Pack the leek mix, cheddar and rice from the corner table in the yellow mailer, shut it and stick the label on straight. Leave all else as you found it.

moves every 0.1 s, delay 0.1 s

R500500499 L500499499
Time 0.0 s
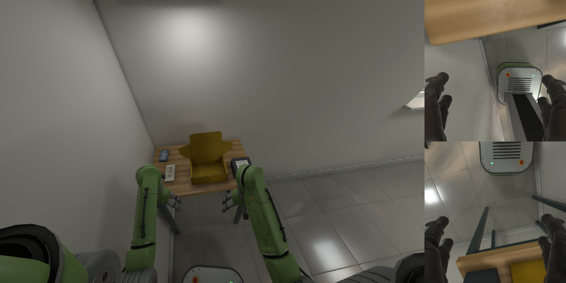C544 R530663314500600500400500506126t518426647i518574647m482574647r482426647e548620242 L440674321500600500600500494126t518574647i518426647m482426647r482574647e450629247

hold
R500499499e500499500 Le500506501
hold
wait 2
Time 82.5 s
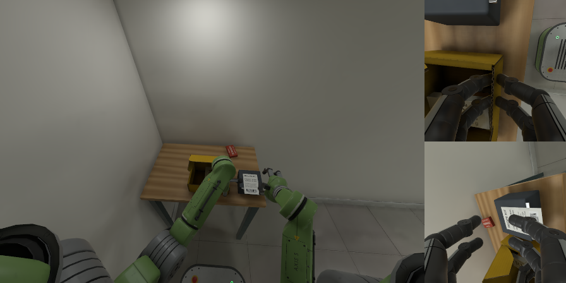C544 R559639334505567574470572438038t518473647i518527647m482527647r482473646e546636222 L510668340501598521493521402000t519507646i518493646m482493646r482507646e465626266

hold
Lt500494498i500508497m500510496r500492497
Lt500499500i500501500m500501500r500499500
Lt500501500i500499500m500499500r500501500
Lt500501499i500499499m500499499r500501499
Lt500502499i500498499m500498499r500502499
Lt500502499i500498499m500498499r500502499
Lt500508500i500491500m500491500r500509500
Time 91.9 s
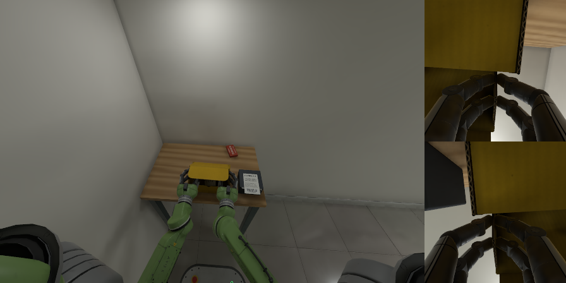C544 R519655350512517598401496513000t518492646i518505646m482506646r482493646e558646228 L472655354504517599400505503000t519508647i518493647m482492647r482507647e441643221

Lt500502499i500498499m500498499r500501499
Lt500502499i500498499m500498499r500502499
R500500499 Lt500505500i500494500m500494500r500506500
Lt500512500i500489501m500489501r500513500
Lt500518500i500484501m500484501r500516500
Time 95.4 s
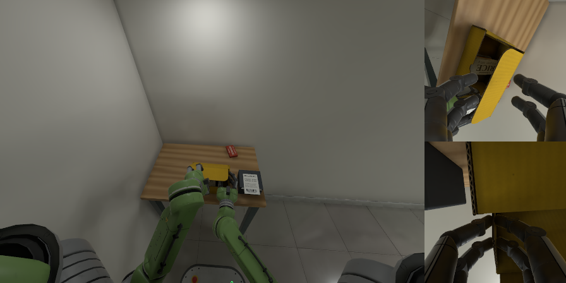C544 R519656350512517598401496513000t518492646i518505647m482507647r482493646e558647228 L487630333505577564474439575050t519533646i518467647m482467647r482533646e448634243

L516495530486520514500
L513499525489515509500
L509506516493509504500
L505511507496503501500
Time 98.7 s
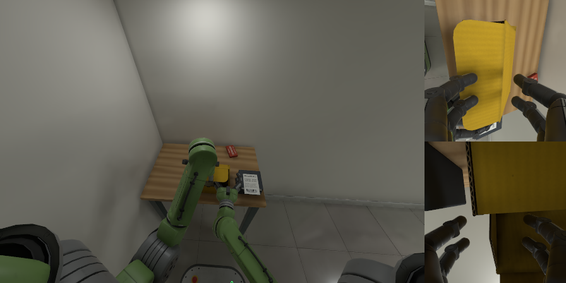C544 R519656350512517598401496513079t518452647i518548647m482548647r482452647e558647227 L495633345504590543508456590050t519533646i518467647m482467647r482533646e462624265

R499497488
R498496483
R497496479
R497496477
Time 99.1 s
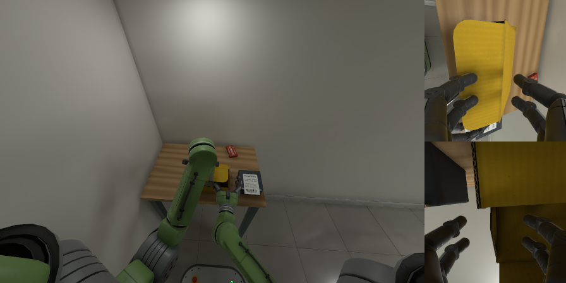C544 R518655344512517598401496513079t518452647i518548647m482548647r482452647e561646225 L495633345504590543508456590050t519533646i518467647m482467647r482533646e462624265

R497495476
R503495478499499496500
R514497482497497490500
R523495488494495485500
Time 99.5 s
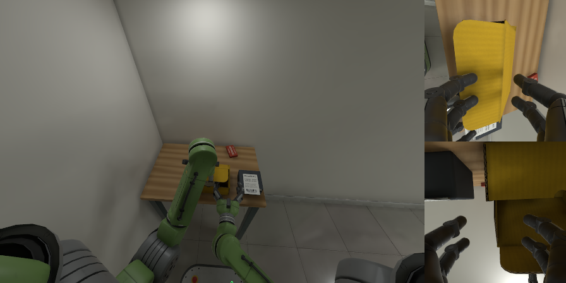C544 R518653335512517598401498513079t518452647i518548647m482548647r482452647e568644222 L495633346504590543508456590050t519533646i518467647m482467647r482533646e462624265

R527492492491493481500
R525489495490492480500 Li500500499
R521488498491492481500
R518488501492492483500
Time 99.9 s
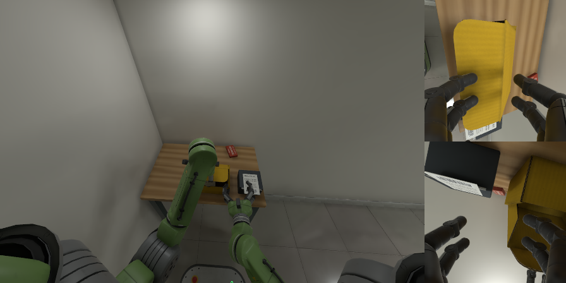C544 R529650332507528596404528499079t518452647i518548647m482548647r482452647e571639211 L494633346504590543508456590050t519533646i518467646m482467647r482533646e461624265

R515489503492492484500
R513489505492492484500
R512489506493491484500 Li500500501
R511489507493490485500
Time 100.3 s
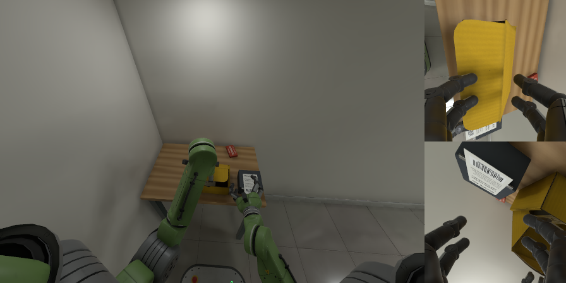C544 R536646333504538592415550483079t518452647i518548647m482548647r482452647e564636206 L495633346504590543508456590050t519533646i518467646m482467647r482533646e462624265

R510489508493490485500
R509489509493489484500
R509490510492488484500
R508491512492487483500
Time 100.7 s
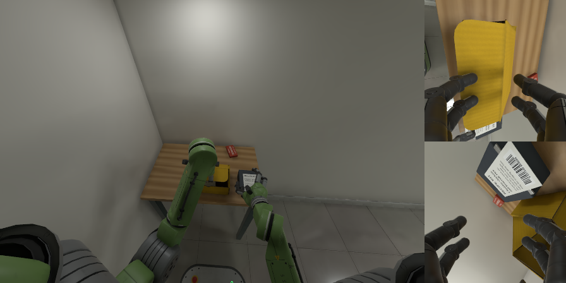C544 R541642337499548588432564464079t518452647i518548647m482548647r482452647e555636209 L494633346504590543508456590050t519533646i518467647m482467647r482533646e462624265

R506491516492485482500
R503491519491483481500
R500492520490481480500
R497495522490478479500
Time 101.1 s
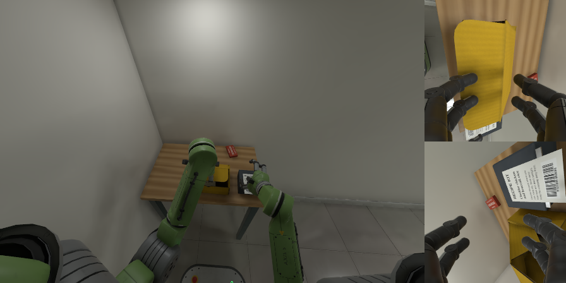C544 R543638344494560580463573443079t518452647i518548647m482548647r482452647e550637224 L494633346504590543508456590050t519533646i518467647m482467647r482533646e462624265

R495497524490475479500
R492498525490473480500
R490499525491472480500
R491500519493477484500
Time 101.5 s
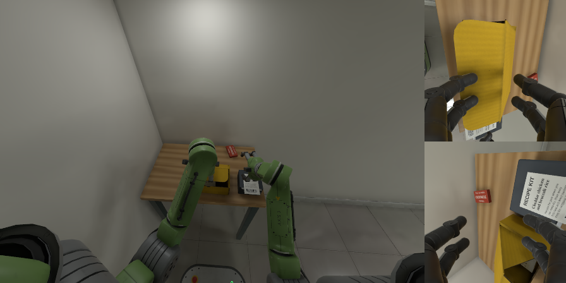C544 R540638355486574566511567427079t518452647i518548647m482548647r482452647e549633246 L494633345504590543508456590050t519533646i518467647m482467647r482533646e462624265

R495499508496488492500
hold
Li500500499
hold
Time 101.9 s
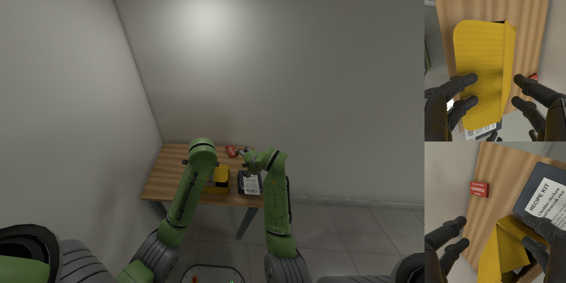C544 R538638358484579559530561427079t518452647i518548647m482548647r482452647e549630255 L494633345504590543508456590050t519533646i518467647m482467647r482533646e462624264

Li500499500
R499500502500498499500t500497500i500503500m500502500r500498500
R493503512497486493500t500492500i500508500m500508500r500492500
R487505522493473487500t500490500i500510500m500510500r500490500
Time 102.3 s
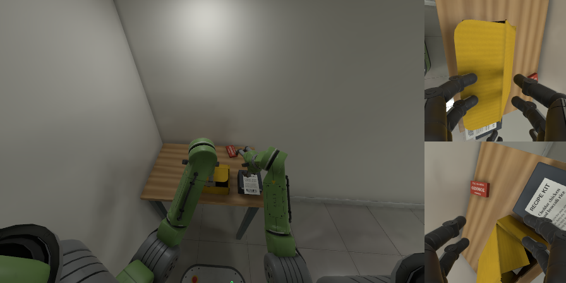C544 R538639360484580558534560427083t518450647i518549647m482549647r482451647e549629256 L494633345504590543508456590050t519533646i518467646m482467647r482533646e462624265

R483506527491466485500t500493500
R481507528492464487500
R479508528492463490500
R477511528492463492500
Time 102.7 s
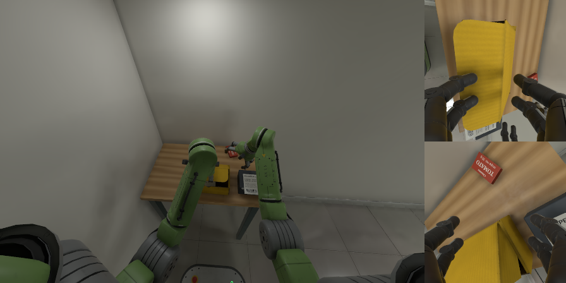C544 R530642371476590537577540450100t518442647i518558647m482558647r482442647e548620275 L494633345504590543508456590050t519533646i518467646m482467647r482533646e462624265

R475514528493466495500
R472519527493470497500
R468526524492480500500
R466533520492490502500
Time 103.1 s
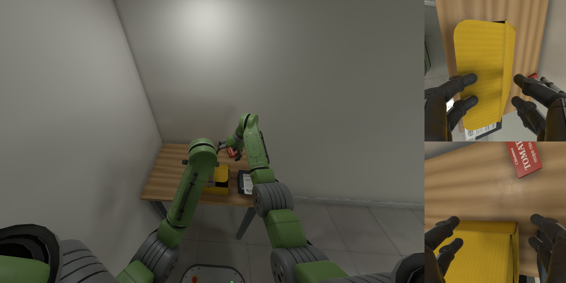C544 R518650383471595511595530488100t518442647i518558647m482558647r482442647e544606297 L494633345504590544508456590050t519533646i518467646m482467647r482533646e461624264

R469538511495497502500
R475539502
R484535495
R493527492502501500500 Li500500501
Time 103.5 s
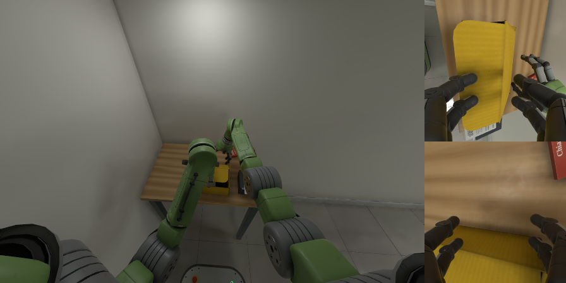C544 R506667386469595502595531491100t518442647i518558647m482558647r482442647e538601308 L495633345504590543508456590050t519533646i518467646m482467647r482533646e462624264

R498516493
Li500501500
Li500500499
hold
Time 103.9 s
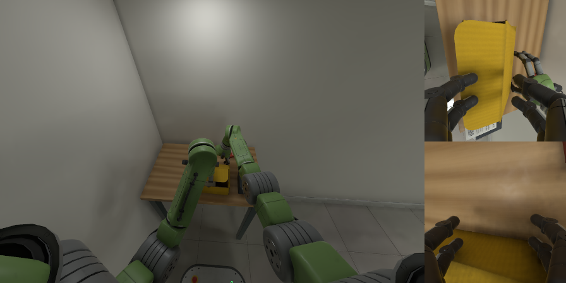C544 R505672385469595503595531491100t518442647i518558647m482558647r482442647e537605307 L494633345504590543508456590049t519533646i518468647m482467647r482533646e462624264

R500500498 L500501499i500499500
R500500493 L500506497501500500500
R500500489e501515493 L500511496e499504497
R500499492500499500500 L500513496
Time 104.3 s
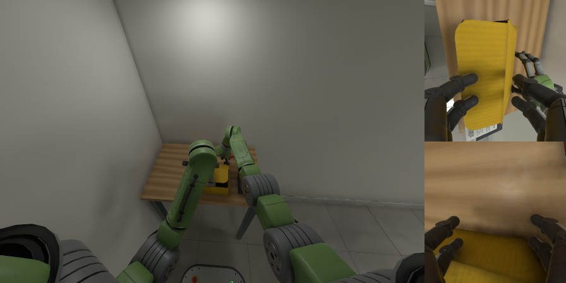C544 R505673383469595504595531491100t518442647i518558647m482558647r482442647e537606305 L495635344504590544508456589049t519533646i518468646m482467646r482533646e461624263

R500499496 L500514497
R500499499499500500500 L500515500
L500515502
L500514503
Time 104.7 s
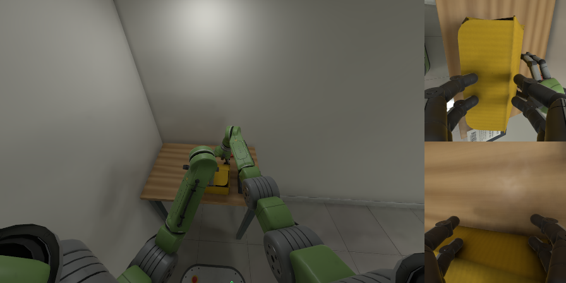C544 R505672382469595503595531491100t518442647i518558647m482558647r482442647e538609304 L495641344504590544508456589049t519533646i518468646m482467646r482533646e460627261

L500514503i500498500
Rm500500499 L500514504
L500513506501500500500
L501512508
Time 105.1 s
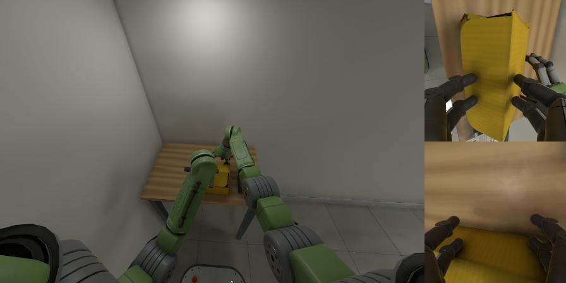C544 R505672382469595503595531491100t518442647i518558647m482558647r482442647e538608305 L495647346504590544508456589051t519533646i518466646m482466646r482533646e459629261

L501511508i500500501
L500511504504500500500m500502501
L500510499508500499500i500501501
L500510495510500499500
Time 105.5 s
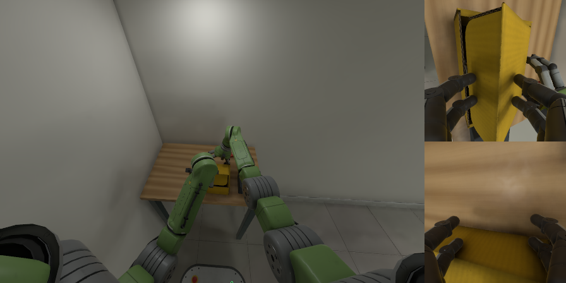C544 R505672382469595502595531491100t518442647i518558647m482558646r482442647e538608304 L495652349504588547508453588052t519533646i518465647m482466647r482533646e459631260

Rm500501500 L499510494511500499500i500502500m500502500
L500508494511500499500m500502500
L500506493509500499500
L499505492501500500500
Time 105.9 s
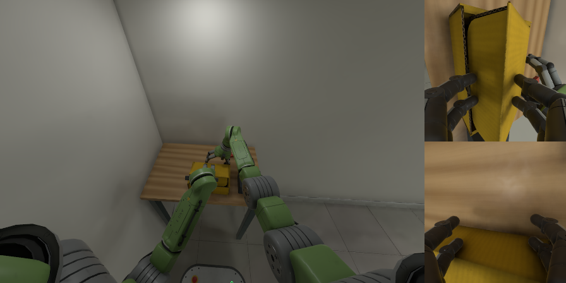C544 R505672382469595502595531491100t518442647i518558647m482558646r482442647e538608305 L495655347506580559508441580051t519534646i518467647m482467647r482533647e455636252

Rm500500501 L499504493492500501500i500501500m500501500
L500504494486500502500r500498500
L500504494482500502500t500497500m500500499r500497500
L500503495481500502500m500499500
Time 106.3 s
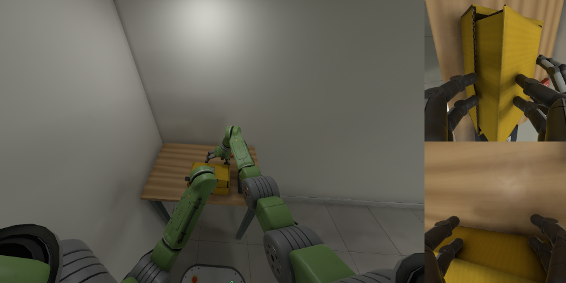C544 R505672382469595502595531491100t518442647i518558647m482558647r482442647e538608304 L494657344504588548508452587052t519535647i518467647m482468647r482535647e455635253

L500503496481500502500t500496500m500499500r500496500e513486527
L500503497481500501500e512486530
Re500502500 L500503498482500501500t500497500r500495500
L500505498483500502500
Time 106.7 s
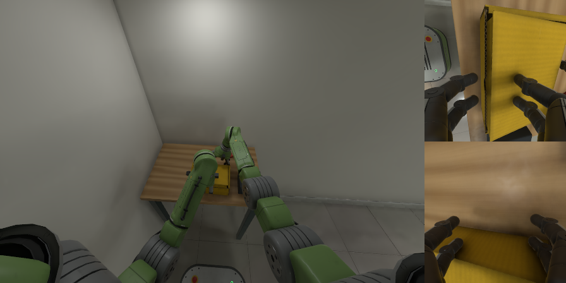C544 R505673382469595503595531491100t518442647i518558647m482558647r482442647e538609304 L494660342502598522509478597049t519533647i518467647m482467647r482535647e460630264

L500506498486500502500
L500506499491500501500t500501500r500495499
L500506499496500500500
hold
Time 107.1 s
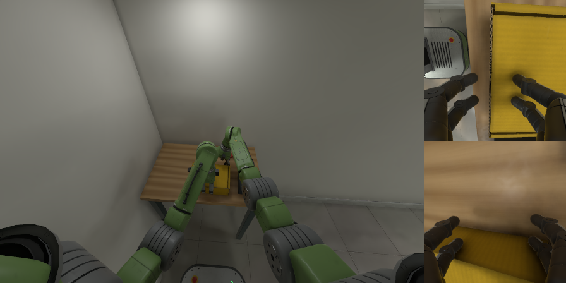C544 R505673382469595502595531491100t518442647i518558647m482558647r482442647e537610304 L494662342500600504509496599048t519532647i518467647m482467647r482532646e463624272

L500502498
Lt500501500r500499500
Lt500501500
R500498499t500503500i500498500m500499500r500503500 L500501499499498500500t500497500i500504500m500503500r500497501
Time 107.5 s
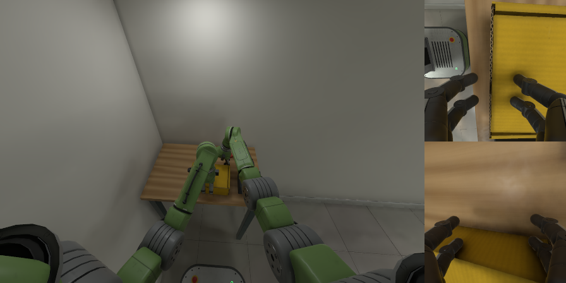C544 R505673382469595503595531491100t518442647i518558647m482558647r482442647e538610304 L494663342500600504509496599049t519533647i518467647m482467647r482531646e463624272

R501493501t500508500i500493500m500493500r500508500 L499495499499489500500t500495500i500506500m500505500r500496501
R501486503t500512500i500489500m500489500r500512500 L498489500499478499500m500505500
R501478504502500499500i500489500m500489500r500512500 L495484503499466497500t500495500i500506500m500505500r500495500
R503474503503501499500t500506500i500489500m500489500r500512500 L490484505498457495500t500495500i500506500m500505500r500494500
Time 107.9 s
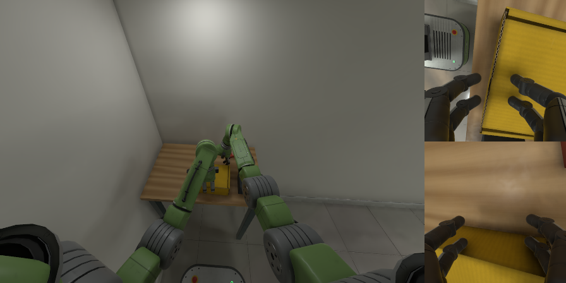C544 R505669383469595503595531491082t518452647i518550647m482550647r482451647e538608305 L494660342501600503486497599039t518528647i518473647m482472647r482527647e463621272

R510472500505502498500t500503500i500489500m500489500r500512500 L487487507498453494500t500495500i500506500m500505500r500494500
R517470495507503497500t500504500i500488500m500489500r500512500 L486491507497452495500t500495500i500506500m500505500r500494500
R524471485509504497500t500506500i500488500m500488500r500512500 L487494507496453495500t500495500i500506500m500505500r500494500
R529472475510507497500t500508500i500488500m500488500r500512500 L487495508496453495500t500495500i500506500m500505500r500494500
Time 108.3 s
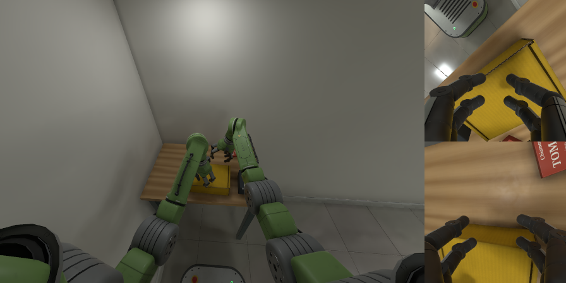C544 R511656383473595513595529491064t518457647i518537647m482538647r482465647e539609301 L488655345507600502425504565026t518522647i518480647m482478647r482520647e461615273

R528478465510514498500t500512500i500488500m500487500r500510500 L487496507495452495500t500495500i500506500m500505500r500494500
R525484460510520499500t500512500i500494500m500494500r500505500 L487496507494452495500t500495500i500506500m500505500r500494500e495493506
R520489456509525501500t500512500i500495500m500495500r500503500 L488497507493453496500t500495500i500506500m500505500r500494500e495496507
R516493455509528504500t500503499i500493498m500493498r500507498 L488497507492453496500t500495500i500506500m500505500r500494500
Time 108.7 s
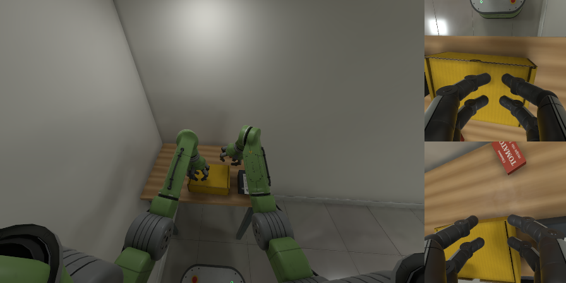C544 R523647369480592535591530473038t518471647i518525647m482526647r482475647e543621281 L483653349514599501401514498012t518515647i518487647m482483647r482513647e457610275

R513497455509529506500t500509497i500483494m500482494r500517495 L488498508491453495500t500495500i500506500m500505500r500494500
R512500455509530508500t500501500i500499500m500499500r500501500 L488499508491453496500t500495500i500506500m500505500r500494500
R512504457510529510500t500507499i500494499m500494499r500505499 L490499509490453496500t500495500i500505499m500506500r500495499
R512506459510528511500t500499502i500509503m500509503r500491503 L491498510490454496500t500495500m500506500
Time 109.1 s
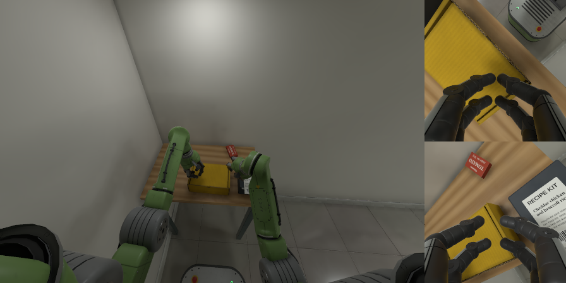C544 R529645350490583555568545442023t518477646i518516645m482516645r482484645e546632255 L478653353520598499428514432000t519509647i518493647m482489647r482507647e455605278

R512509461510526513500 L491498510489454497500t500496500m500506500
R513512463510524513500t500498501 L491498511488454497500t500497499i500506498m500505498r500495498
R514516466509522513500 L491499511487454497500t500496498i500508497m500506497r500493498
R516519468509520513500m500501500r500499500 L491498511487454497500t500496498
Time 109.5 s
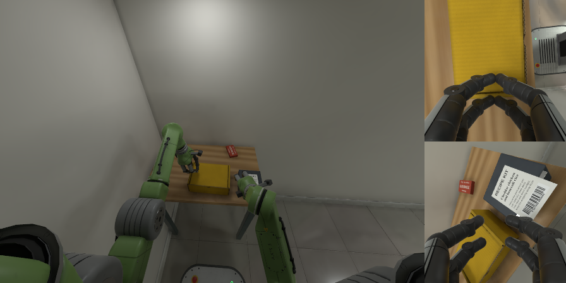C544 R535649334499573569533565432029t518477647i518522647m482522647r482478647e552638228 L474652358526596498490500400000t519507647i518494647m482493647r482506647e453600282

R517522470509518512500 L491498511486454497500r500493497
R518524472509516511500 L490498512485455497500r500494497
R518526476507513510500 L490498512485456498500
R517526482505509507500 L489498513485456498500t500496498i500506497
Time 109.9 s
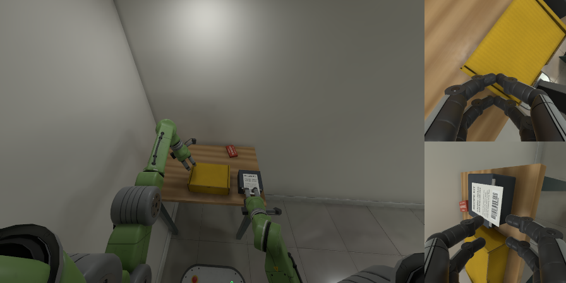C544 R542657324505565576505576435030t518477647i518523647m482523647r482477647e559636204 L471652363532595496548480415000t519507647i518495647m482492647r482504647e450593288

R513519492503504504500 L488498514484457498500
R507509501e493497494 L487497515484459499500e492527519
R503503503 L488498514487466500500t500497498m500505497r500495497e494524516
Re497498501 L490499511491475501500e495506511
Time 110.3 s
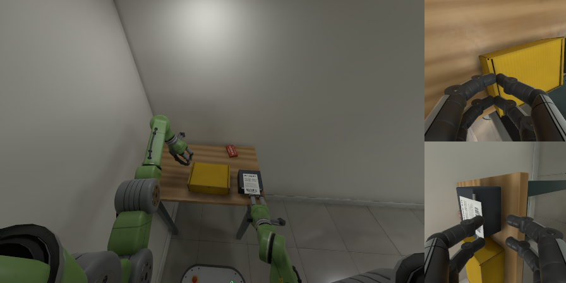C544 R547665320507561579494579439030t518477647i518523647m482523647r482477647e557632195 L465651370537593495589463474000t519507647i518494647m482492647r482504647e447597296

L495498505495487501500e498498506
R501500498 L499499500499496500500m500505498r500496498e500500501
L501498498i500505497e500500499
Le500500500
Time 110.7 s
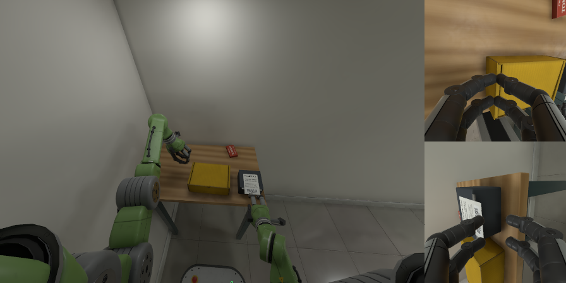C544 R548665320507561579495579439030t518477647i518523647m482523647r482477647e557632195 L463651373537593496592462492000t519507646i518495647m482492646r482505646e446598299

Li500505498
Li500505498m500504498
R500499501t500503500i500497500m500497500r500503500 Lt500497498
R500499507t500505500i500495500m500495500r500505500 Li500505498
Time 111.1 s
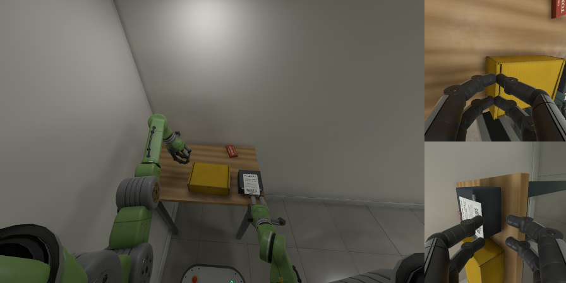C544 R548665320507561579495579439030t518477647i518523647m482523647r482477647e557632195 L463651373537593496592462492000t519507646i518494647m482492646r482505646e446598298

R500499514500501500500t500505500i500495500m500495500r500505500
R501498517t500505500i500495500m500495500r500505500
R501498517t500505500i500495500m500495500r500505500 Lt500498499i500504498
R501499516t500505500i500495500m500495500r500505500
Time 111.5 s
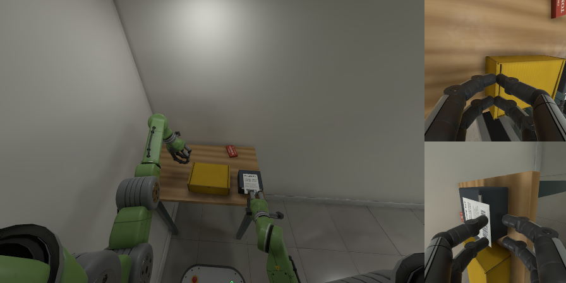C544 R548665327507561579494579439017t518484647i518517647m482517647r482483647e555635201 L463651373537593496592462492000t519507646i518495646m482492646r482505646e446598298

R501499514t500505500i500495500m500494500r500506500
R501499507t500505500i500495500m500494500r500506500
Rt500505500i500495500m500494500r500506500 Lr500497498
Rt500505500i500495500m500494500r500506500
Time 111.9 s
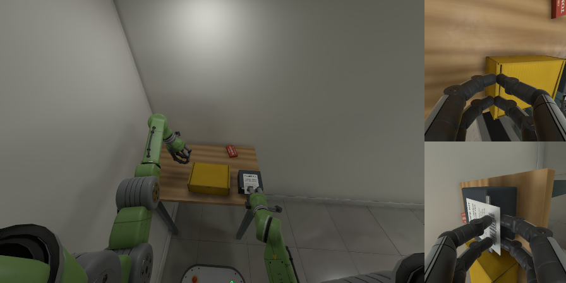C544 R548665332507561579494579439005t518490647i518511647m482511647r482489647e553637206 L463651373537593496592462492000t519508646i518495646m482492646r482505646e446598298

Rt500505500i500494500m500494500r500506500
Rt500501499i500496499m500498499r500502499
Rt500505497i500493496m500492496r500508496
Rt500509495i500487493m500486492r500514492
